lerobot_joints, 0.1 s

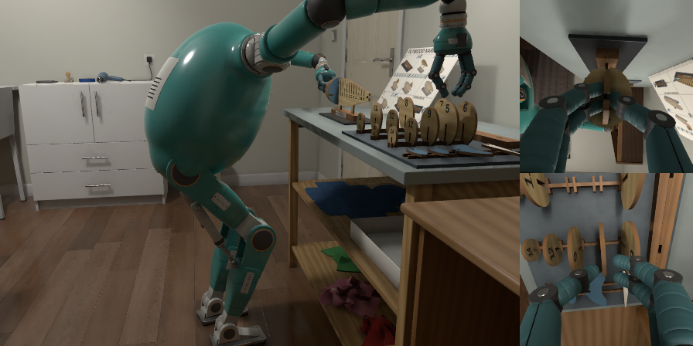R joints 111 120 -80 82 106 -92 2, 400 -633 944, 7 -1 -100, 97 -23 7, 16, tips 0 -17 145, 12 16 146, -12 16 147. L joints 104 79 -79 84 -20 71 -2, 531 161 904, -20 -86 -47, 97 -23 1, 0, tips 0 9 145, 12 -8 146, -12 -8 146. Torso joints 345. Base. Camera -442 -1494 1017, 35 90 -24, 93 -37 -1
{"right_j1.pos": 110.7, "right_j2.pos": 120.3, "right_j3.pos": -79.5, "right_j4.pos": 82.0, "right_j5.pos": 106.1, "right_j6.pos": -91.8, "right_j7.pos": 1.8, "right_grip.pos": 13, "right_thumb_x.pos": 0.0, "right_thumb_y.pos": -17.4, "right_thumb_z.pos": 145.4, "right_index_x.pos": 11.5, "right_index_y.pos": 15.5, "right_index_z.pos": 146.1, "right_middle_x.pos": -11.5, "right_middle_y.pos": 15.6, "right_middle_z.pos": 146.9, "left_j1.pos": 103.9, "left_j2.pos": 78.7, "left_j3.pos": -79.1, "left_j4.pos": 84.1, "left_j5.pos": -19.7, "left_j6.pos": 71.3, "left_j7.pos": -2.5, "left_grip.pos": 0, "left_thumb_x.pos": 0.0, "left_thumb_y.pos": 8.9, "left_thumb_z.pos": 144.8, "left_index_x.pos": 11.5, "left_index_y.pos": -8.3, "left_index_z.pos": 146.1, "left_middle_x.pos": -11.5, "left_middle_y.pos": -8.1, "left_middle_z.pos": 145.9, "t1.pos": 345.4, "forward.pos": 0.0, "left.pos": 0.0, "turn_left.pos": 0.0}

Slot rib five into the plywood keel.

{"right_j1.pos": 109.6, "right_j2.pos": 121.1, "right_j3.pos": -81.2, "right_j4.pos": 84.4, "right_j5.pos": 106.9, "right_j6.pos": -88.8, "right_j7.pos": 2.6, "right_grip.pos": 10, "right_thumb_x.pos": 0.0, "right_thumb_y.pos": -14.4, "right_thumb_z.pos": 145.4, "right_index_x.pos": 11.5, "right_index_y.pos": 13.5, "right_index_z.pos": 147.1, "right_middle_x.pos": -11.5, "right_middle_y.pos": 13.6, "right_middle_z.pos": 146.9, "left_j1.pos": 103.9, "left_j2.pos": 78.8, "left_j3.pos": -79.1, "left_j4.pos": 84.1, "left_j5.pos": -19.7, "left_j6.pos": 71.3, "left_j7.pos": -2.5, "left_grip.pos": 0, "left_thumb_x.pos": 0.0, "left_thumb_y.pos": -10.2, "left_thumb_z.pos": 134.7, "left_index_x.pos": 11.5, "left_index_y.pos": 7.6, "left_index_z.pos": 138.7, "left_middle_x.pos": -11.5, "left_middle_y.pos": 8.8, "left_middle_z.pos": 137.1, "t1.pos": 345.4, "forward.pos": 0.0, "left.pos": 0.0, "turn_left.pos": 0.0}
